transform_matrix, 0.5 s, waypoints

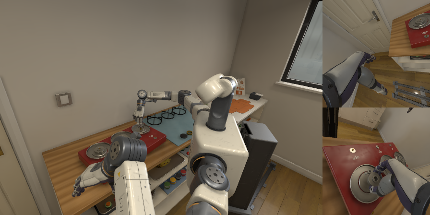R 509 -381 123, 1 0 -100, -10 99 0, 41, tips 15 18 124, 24 74 126, 6 73 125, -10 43 56, -22 42 51. L 400 301 291, 0 0 -100, -100 0 0, 96, tips 15 12 123, 21 -106 124, 4 -106 125, -13 -107 122, -28 -104 102. Base. Camera 163 598 754, 18 -89 -42, -97 -22 6
right matrix: -0.995 -0.101 0.005 0.509 -0.101 0.995 -0.002 -0.381 -0.005 -0.003 -1.000 0.123; gripper: 0.041; thumb: 0.015 0.018 0.124; index: 0.024 0.074 0.126; middle: 0.006 0.073 0.125; ring: -0.010 0.043 0.056; little: -0.022 0.042 0.051
left matrix: 0.001 -1.000 0.000 0.400 -1.000 -0.001 0.000 0.301 0.000 0.000 -1.000 0.291; gripper: 0.096; thumb: 0.015 0.012 0.123; index: 0.021 -0.106 0.124; middle: 0.004 -0.106 0.125; ring: -0.013 -0.107 0.122; little: -0.028 -0.104 0.102
base: 0.000 0.000 0.000

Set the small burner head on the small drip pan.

right matrix: -0.995 -0.099 0.007 0.509 -0.099 0.995 -0.003 -0.381 -0.006 -0.004 -1.000 0.116; gripper: 0.026; thumb: 0.016 0.025 0.124; index: 0.023 0.068 0.125; middle: 0.006 0.070 0.124
left matrix: 0.002 -1.000 0.000 0.399 -1.000 -0.002 -0.001 0.301 0.001 0.000 -1.000 0.291
